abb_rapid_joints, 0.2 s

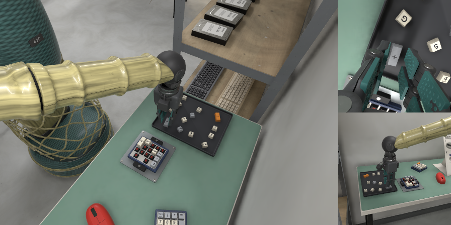R joints 111 26 60 99 107 68 -28, 750 -33 47, 0 0 -100, 100 4 0, 24. Torso joints 541. Camera 905 -425 658, -21 55 -81, 92 39 3
MoveAbsJ [111.5,26.1,60.0,98.9,107.1,68.3,-28.2], vmax, fine, tool0;
g_MoveTo 24.0;
Set_torso [540.9];

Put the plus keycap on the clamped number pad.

MoveAbsJ [110.8,25.9,59.5,98.9,106.5,67.5,-27.5], vmax, fine, tool0;
